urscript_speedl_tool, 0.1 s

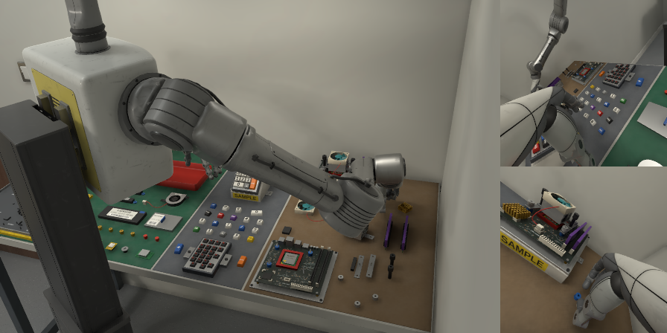R 346 860 1173, 0 100 2, 35 -2 94, 10, tips 17 32 122, 18 70 124, 7 47 80, -11 43 71. L -215 747 1274, 0 100 0, -76 0 65, 104, tips 9 10 133, 25 -112 135, 7 -113 135, -11 -113 131. Base. Camera 880, -4 51 86, 100 7 0

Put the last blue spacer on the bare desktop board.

speedl(in_tool([0.004, 0.012, 0.039, 0.00, 0.00, 0.00]), a=5) # right
rq_move(231) # right
set_thumb([0.000, 0.000, 0.000]) # right
set_index([0.000, 0.000, 0.000]) # right
set_middle([0.000, 0.000, 0.000]) # right
set_ring([0.000, 0.000, 0.000]) # right
speedl(in_tool([0.000, 0.000, 0.000, 0.00, 0.00, 0.00]), a=5) # left
rq_move(0) # left
set_thumb([0.000, 0.000, 0.000]) # left
set_index([0.000, 0.000, 0.000]) # left
set_middle([0.000, 0.000, 0.000]) # left
set_ring([0.000, 0.000, 0.000]) # left
set_base([0.000, 0.000, 0.00])
